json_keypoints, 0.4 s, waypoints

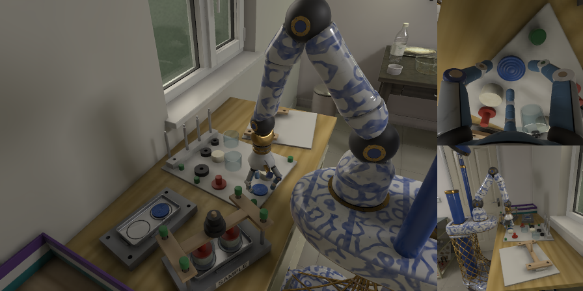R 356 -22 43, -1 0 -100, 99 13 -1, 68, tips 0 -42 147, 36 21 146, -36 21 146. Base. Camera 103 690 744, 41 -71 -58, -88 -47 -5
{"arm": {"points": [357.6, -22.0, 163.1, 312.4, -27.9, 43.6, 399.9, -16.2, 42.6], "thumb": [0.0, -41.9, 146.8], "index": [36.4, 21.5, 146.4], "middle": [-36.5, 21.3, 146.2]}, "base": [0.0, 0.0, 0.000]}

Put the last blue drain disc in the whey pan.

{"arm": {"points": [358.2, -19.6, 143.1, 313.6, -24.9, 23.3, 401.7, -13.9, 22.9], "thumb": [0.0, -42.4, 146.8], "index": [36.6, 21.7, 146.4], "middle": [-36.2, 21.0, 146.7]}, "base": [0.0, -0.1, 0.000]}
